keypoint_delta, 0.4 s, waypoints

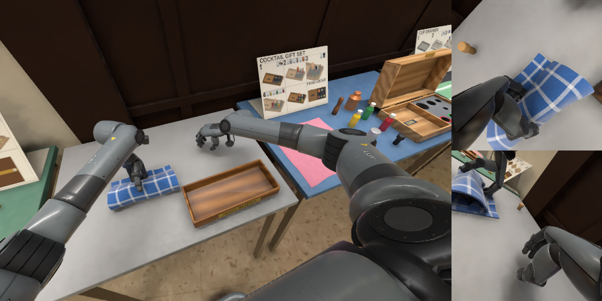R -82 607 579, -19 98 7, -92 -20 34, 31, tips 17 23 124, 26 70 124, 6 70 124, -15 70 121. L -305 603 378, 24 73 -64, 24 -69 -69, 52, tips 16 -12 124, 27 -81 125, 6 -81 125, -16 -80 121. Base. Camera 646, 0 74 67, 100 0 0

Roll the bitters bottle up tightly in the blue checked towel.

R500500500504501499496499502t500499500i500501500m500500500r500500500 L500501500497510510505490489t504464492i498522495m500513497r500504500 B500500500
